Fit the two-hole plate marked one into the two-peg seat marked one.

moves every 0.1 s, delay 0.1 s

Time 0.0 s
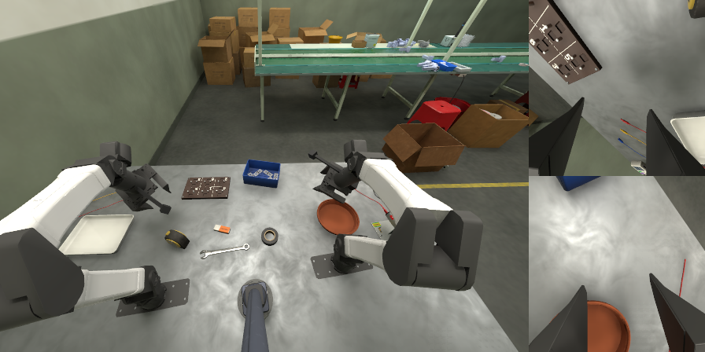C547 R556632367489589544551467580075 L409633346494591541435528429075

hold
R498499501500494497500
R494498504499485492500
R488496507499473486500
R483492511500461481500
R477487514502449476500
R474486514503441473500
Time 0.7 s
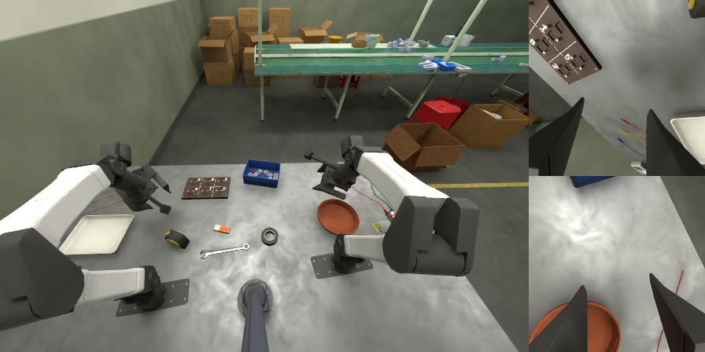C547 R553632369488591541533465588075 L409633346494591541435528429075

R473488513503435471500
R473490511502431469500
R474493510502430469500
R475494509502429469500
R476496508502428469500
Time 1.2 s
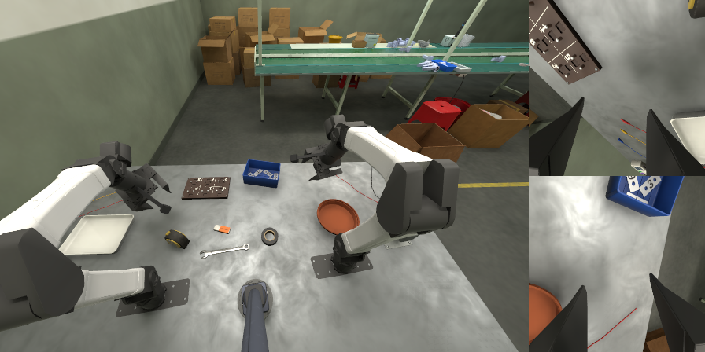C547 R543627376488592537465461585075 L409633346494591541435528429075

R477496508502427469500
R478497508502427469500
R478498508502427469500
R479499508501427470500
R479500509501427470500
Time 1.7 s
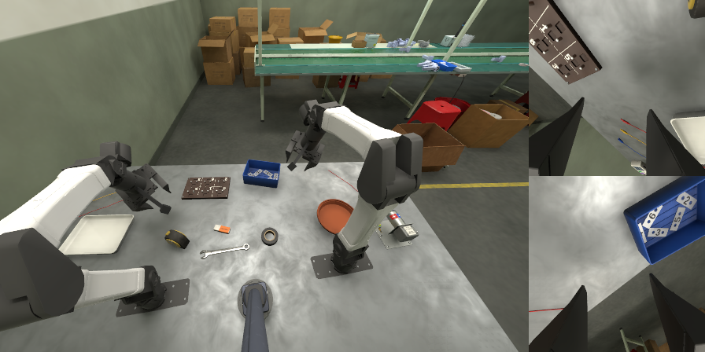C547 R533625381489594534409477535075 L409633346494591541435528429075

R480501510501427470500
R480502512501426471500
R480502512501426471500
R480502513501426471500
R479502513501426471500
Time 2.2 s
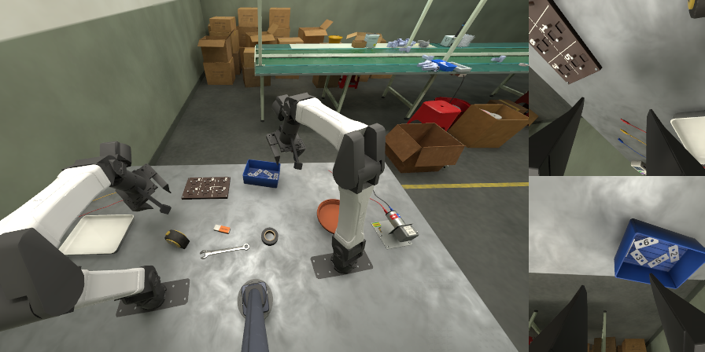C547 R523624386491595530407503463075 L409633346494591541435528429075

R479503514500426472500
R479504515500425472500
R478504516500425472500
R478505517500425472500
R477505517500425472500
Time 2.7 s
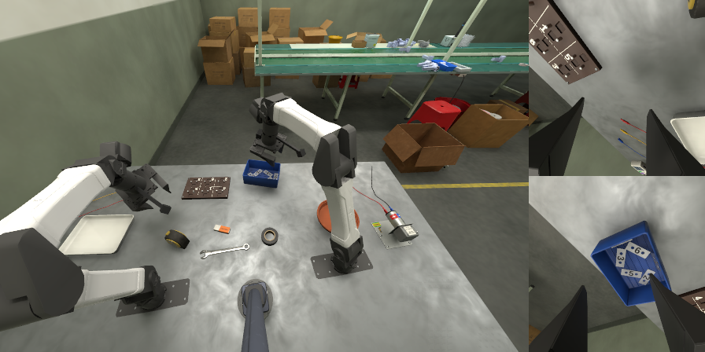C547 R514625390494596527460522411075 L409633346494591541435528429075

R476505517500427474500
R477505517500432475500
R480505515500441478500
R484504514500452482500
R488504511500464486500
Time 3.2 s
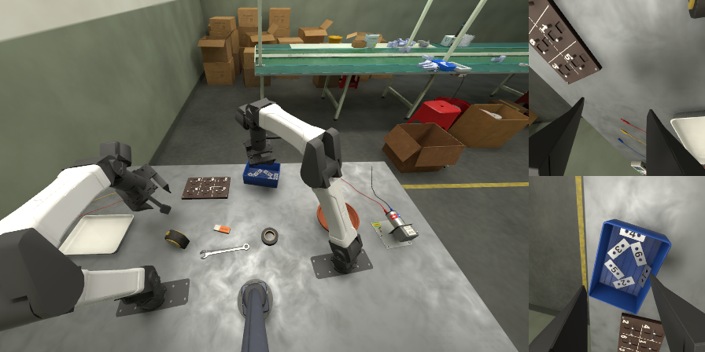C547 R506626394499597525531524408075 L409633346494591541435528429075

hold
hold
hold
R498503502500496497489
R499506499498509502500
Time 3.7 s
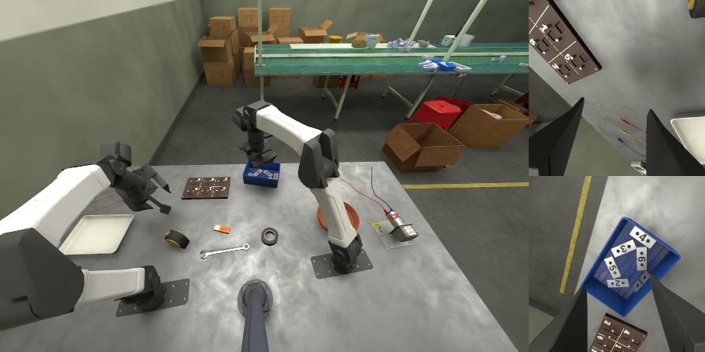C547 R504626396500597525553521418075 L409633346494591541435528429075

R500509496495524506500
R498512494493539510500
R496516492492551514500
R494519489491561517500
R496521487490567518500
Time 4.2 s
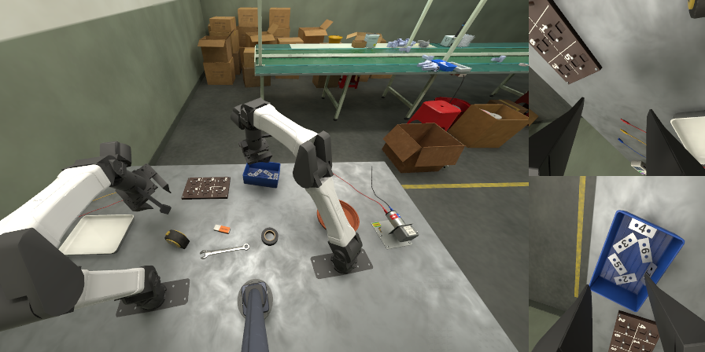C547 R502627397498597524531524408064 L409633346494591541435528429075

R497521486489572519500
R496520487489575520500
R494519486488577520500
R492519486487578519500
R491523486485579516500
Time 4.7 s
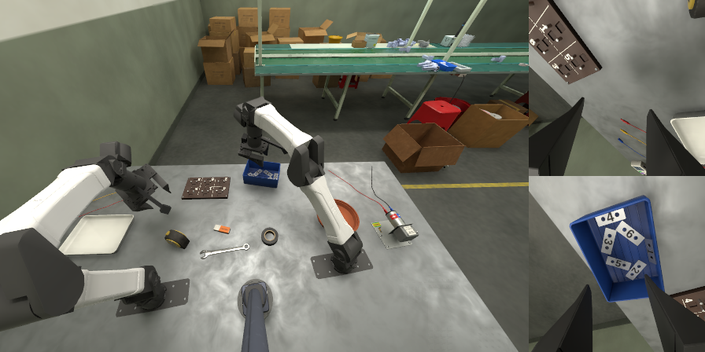C547 R501632394493598519460515409064 L409633346494591541435528429075

R490526486482579514500
R489527487480580512500
R489525488479579510500
R488522489480575508500
R488517490481569507500
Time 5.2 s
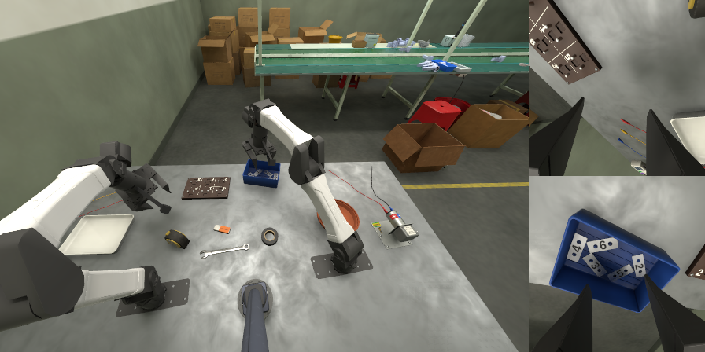C547 R500638392491599511407495462064 L409633346494591541435528429075

R488506492485558506500
R490498494488546506500
R490490498494533506500
R493488500
hold
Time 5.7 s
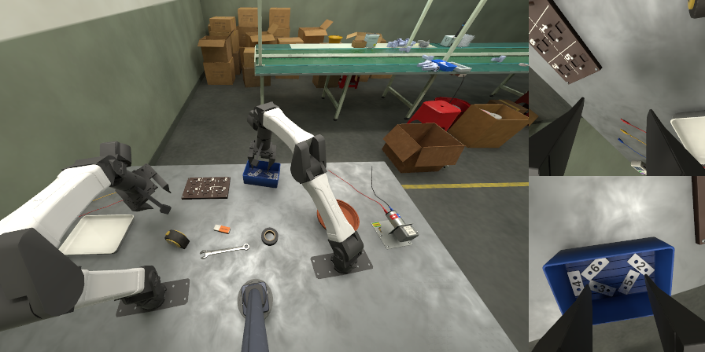C547 R497640390489599503402489516064 L409633346494591541435528429075

hold
R497506501499503500500
R496522501499500496500
R495533500497499494500
R494543499495500493500
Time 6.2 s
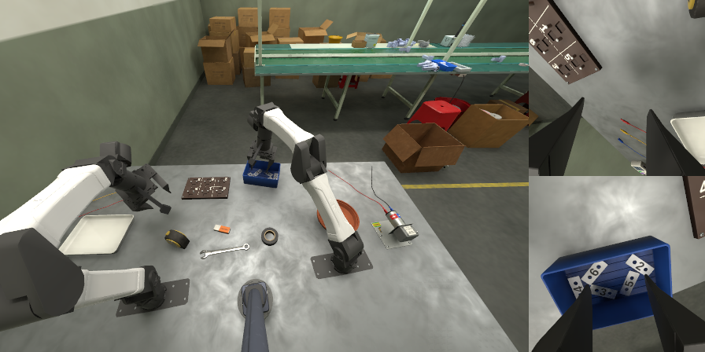C547 R496641389489599502403489523064 L409633346494591541435528429075

R495550497494500492500
R494550494493501492500
R494542492494500493500
R495533491
R496523492497500496500
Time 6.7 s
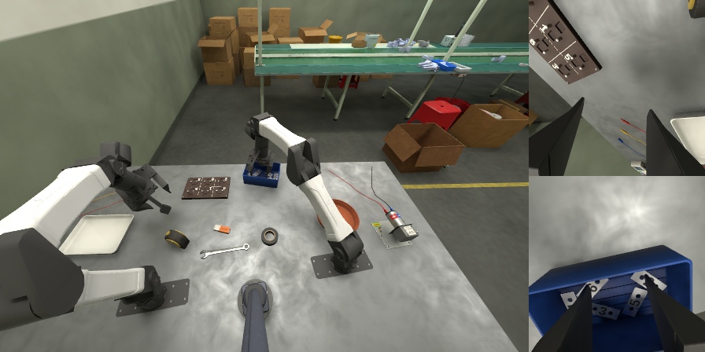C547 R494652388495600496403497523064 L409633346494591541435528429075

R496514493500500498500
hold
R496506497
hold
hold
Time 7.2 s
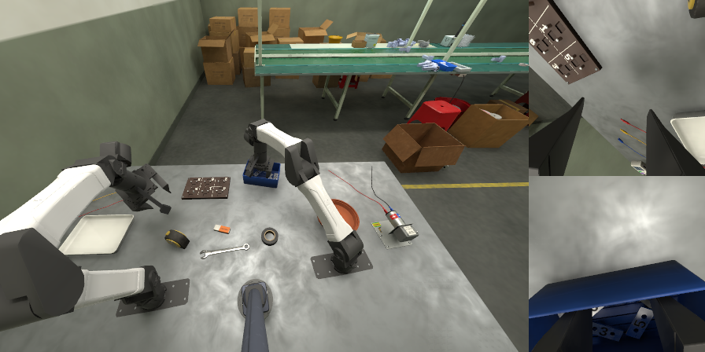C547 R494658386498600492403500523064 L409633346494591541435528429075

hold
hold
R497498501502500501460
R498500501501500501460
R499500500500500500460
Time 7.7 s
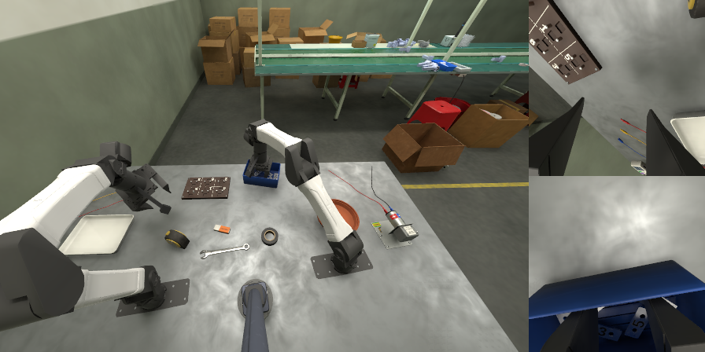C547 R494658386498600493403499523049 L409633346494591541435528429075

R499500500500500500490
R499500500500500500490
R499500500500500500490
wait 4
R501488505502499502500
R503475509504499503500
R504460512507499505500
R503448513511499507500
R499445506514501505500
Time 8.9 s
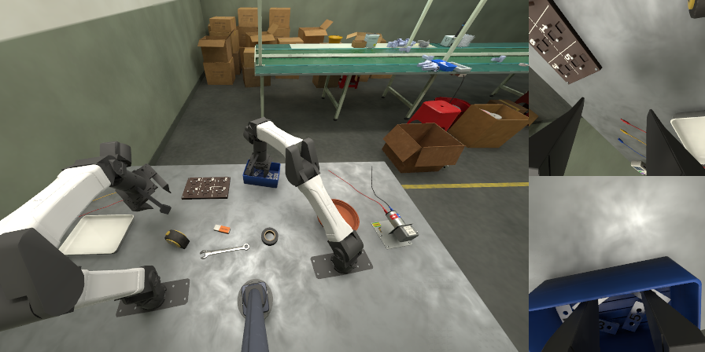C547 R494655387496600495403497522049 L409633346494591541435528429075

R494444497518503502500
R487452484525506498500
R479468472531508493500
R471489461537510490500
R465508456541511488500
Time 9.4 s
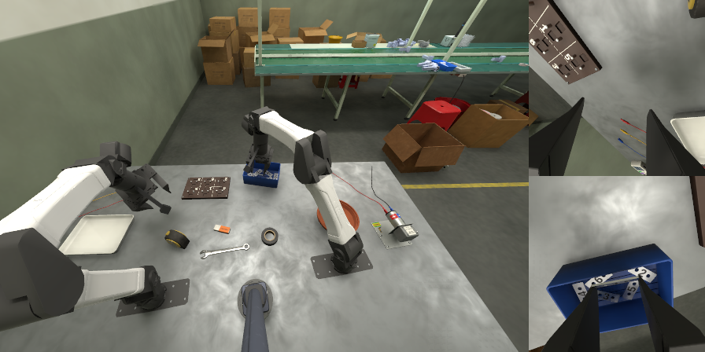C547 R493641382497599511403495524049 L409633346494591541435528429075

R466530461543513486500
R470544470542515486500
R477546483539515489500
R482540492534514492500
R488534501527512496500
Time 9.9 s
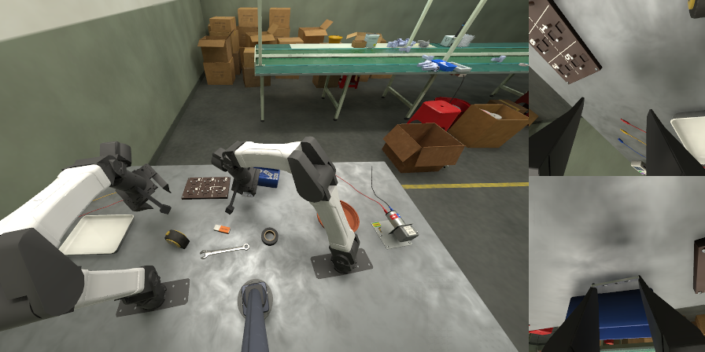C547 R483652363516589544404504527049 L409633346494591541435528429075

R494532506
R500528508
R503523508
R503519506
R504520504
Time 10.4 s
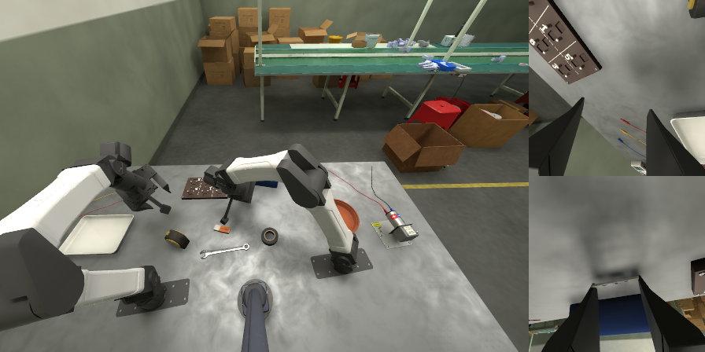C547 R480658363520579558406499535049 L409633346494591541435528429075

hold
hold
R505519500500501498512
hold
hold
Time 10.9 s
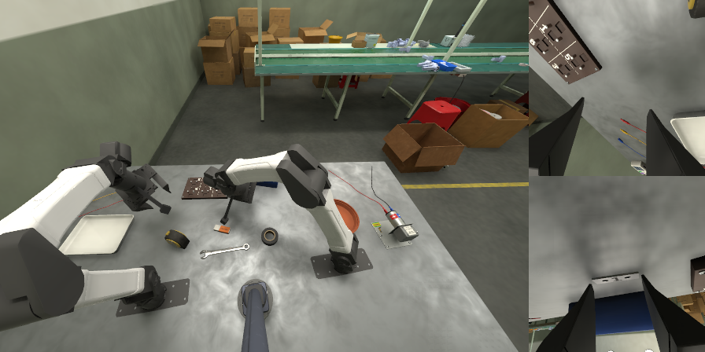C547 R480658364521577560406498535061 L409633346494591541435528429075

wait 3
R503501498497500499500
R505484496495499500500
R512470494496498500500
R521458494498496500500 L502499501500500500460
R536445496503492500500 L510498504497498499460
R551436502509489501500 L522497508494496497470
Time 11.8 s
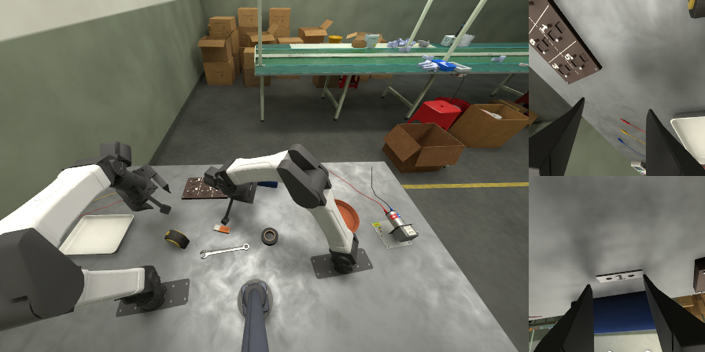C547 R482656363522578558406500535061 L409633346494591541435528429065

R569440504512485499500 L537495513491494494500
R581449507515482498500 L552493518489491492500
R586461511515478497500 L564493520487488491500
R588469512515475497500 L573495520485485491500
R584473514515474497500 L579501520483483491500
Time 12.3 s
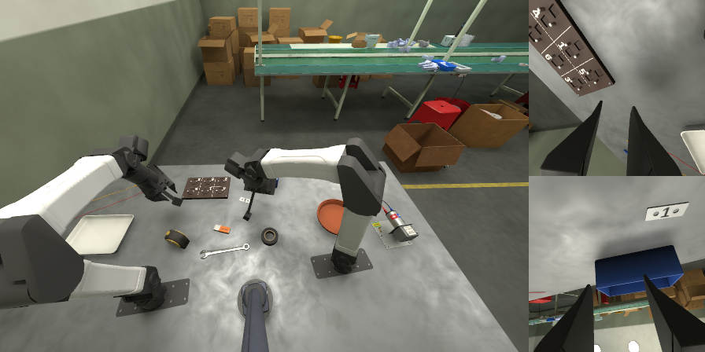C547 R503638362513573567403496523061 L420632350499594535437526427035

R575477514515473497500 L582507519482482493500
R558481512513475497500 L582514519482481495500
R540486509511477497500 L581520518482480497500
R521491507 L579526518483480500500
L576530517484480502500
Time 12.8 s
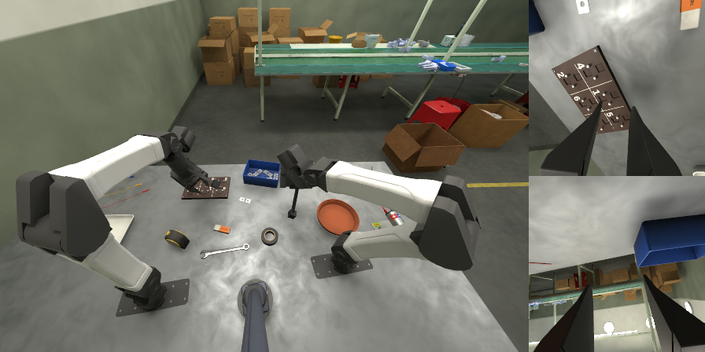C547 R532630365501562578400497504061 L448634357504598519446518418035

L568531516485482504500
L558529514487483504500
L544525510489486505500
L531519507492488504500
L518513503
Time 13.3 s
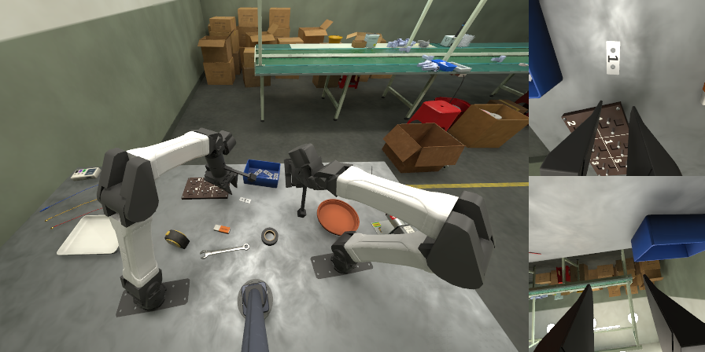C547 R533629366494560580400499493061 L471643363501600505458505409035

R501502500
hold
L502503500498497502500
hold
hold
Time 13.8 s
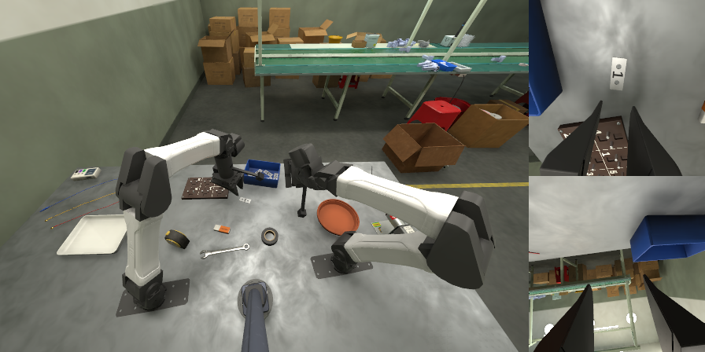C547 R533629366493560580400499492061 L475646363499600500464500407035

L502514501497496500500
L501526500495493498500
L502537500494490497500
L503546501493489497500
L503548500492490497500
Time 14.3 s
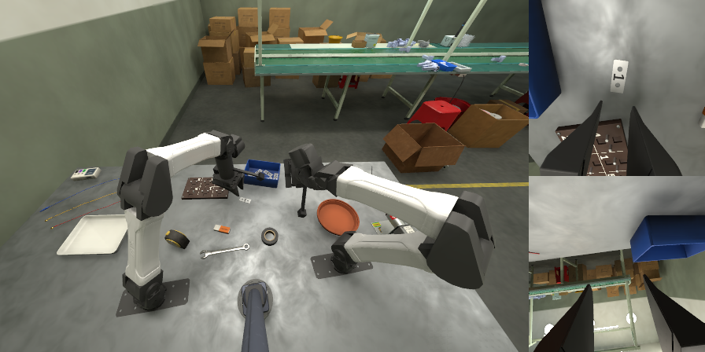C547 R533629366493560580400499492061 L476648364500600499468499405035

L503542502494491498500
L502534504
L502526504
L501521503499496498500
L500519502
